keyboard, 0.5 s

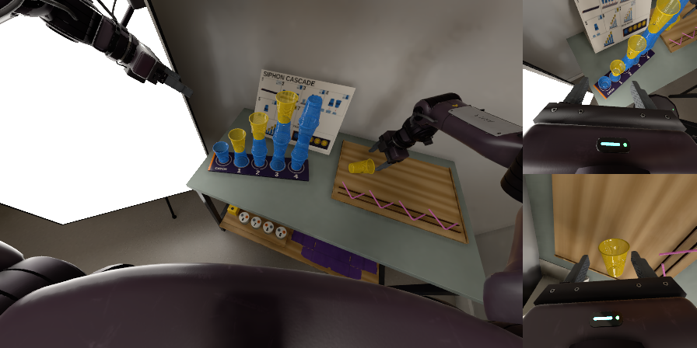R 478 567 462, -8 98 17, 5 18 -98, 77. L -218 251 466, 49 78 39, 59 3 -81, 77. Base. Camera 1419, 0 83 56, 100 0 0

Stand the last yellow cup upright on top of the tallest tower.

R> d2 f10 s2
